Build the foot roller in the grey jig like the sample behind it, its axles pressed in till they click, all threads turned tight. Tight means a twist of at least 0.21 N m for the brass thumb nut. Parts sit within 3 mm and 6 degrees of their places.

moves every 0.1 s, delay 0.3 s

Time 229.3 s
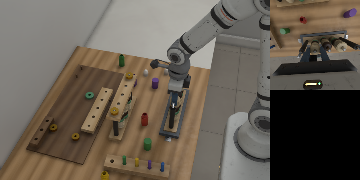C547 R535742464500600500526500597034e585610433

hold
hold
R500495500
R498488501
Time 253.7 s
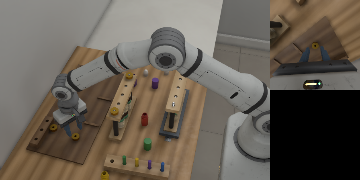C547 R441759440500600500426500433038e521653430

R500522500
R500514500
R500506500
hold
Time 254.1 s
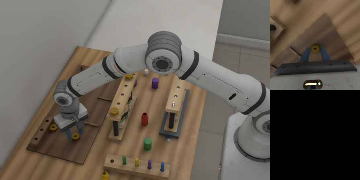C547 R441767440500600500421500439038e519656431

R500500500
R500500500500500500462
hold
hold
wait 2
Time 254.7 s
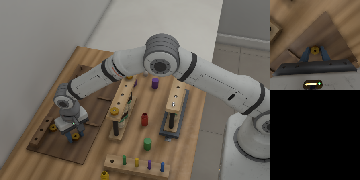C547 R441769440500600500421500439038e518659431

hold
hold
hold
hold
hold
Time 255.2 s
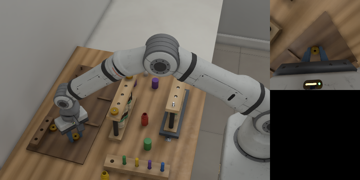C547 R441769440500600500421500439029e518659431

R500493500
R501485500
R502471500
R504459500
R509449501500499500500
R516446501
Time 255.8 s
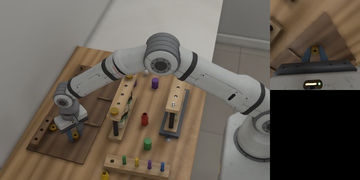C547 R441767440500600500421500439028e519657431

R524448502500498500500
R532453504500498500500
R541461505500497500500
R548468506500496499500
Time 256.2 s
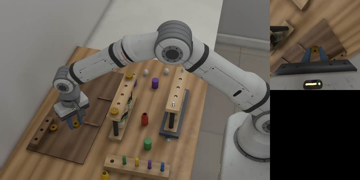C547 R445747441500600500421500438028e527645430

R553477505500495499500
R556484506500495499500
R558491506500495499500
R558496507500496500500
